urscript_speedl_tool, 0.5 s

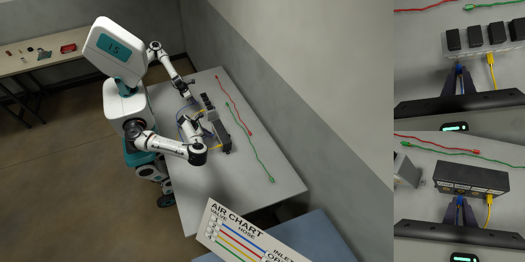R -2 1042 721, 55 82 17, 32 -2 -95, 17. L -104 1042 1029, 36 93 13, 32 1 -95, 16. Base. Camera 1102, -7 81 59, 100 9 0

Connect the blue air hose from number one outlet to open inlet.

speedl(in_tool([0.012, 0.000, 0.008, 0.01, -0.01, 0.01]), a=5) # right
rq_move(255) # right
speedl(in_tool([0.014, 0.000, 0.007, -0.01, 0.00, 0.02]), a=5) # left
rq_move(255) # left
set_base([0.000, 0.000, 0.000])
